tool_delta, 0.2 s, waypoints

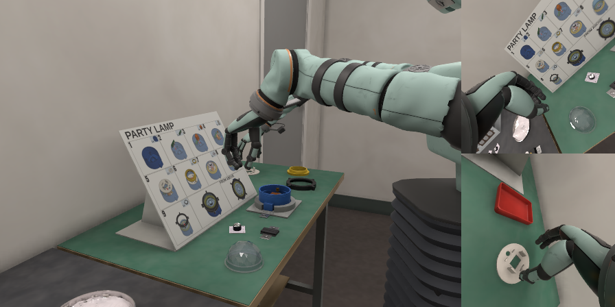R 70 334 1358, -4 99 16, -96 0 -26, 58, tips 13 4 105, 18 75 105, 3 75 105. L 23 184 690, 0 100 0, 89 0 -46, 7, tips 12 -29 104, 18 -49 105, 4 -49 106. Camera 401, 0 23 97, 100 1 0

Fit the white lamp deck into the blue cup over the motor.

R495500504499499500500t500500500i500500500m500502500 L500500500500499500499t500500500i500500500m500500500
